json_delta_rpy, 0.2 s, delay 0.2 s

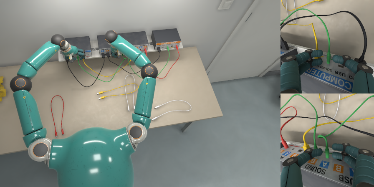R 655 -256 192, 14 -32 -94, -1 95 -32, 21, tips 0 -20 129, 12 19 130, -12 18 131. L 658 29 195, 14 -32 -94, 0 95 -33, 22, tips 0 21 129, 12 -18 130, -12 -19 131. Base. Camera -194 -85 1347, 42 -18 -89, -20 -97 10

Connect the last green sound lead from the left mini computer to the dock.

{"right": {"position": {"x": -16.2, "y": -0.3, "z": 0.6}}, "left": {"position": {"x": -20.6, "y": 1.1, "z": 2.2}, "grip": 0.19}}
